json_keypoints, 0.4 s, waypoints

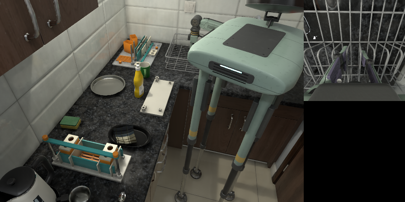R 503 535 76, 2 1 -100, 91 41 2, 34. Base. Camera -911 -192 907, 59 47 -65, 63 -78 0
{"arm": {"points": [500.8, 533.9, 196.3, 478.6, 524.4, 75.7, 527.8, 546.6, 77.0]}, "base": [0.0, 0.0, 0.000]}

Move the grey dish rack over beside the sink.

{"arm": {"points": [502.9, 515.6, 312.2, 491.2, 517.7, 192.4, 509.7, 526.0, 192.4]}, "base": [-0.1, 0.0, 0.000]}
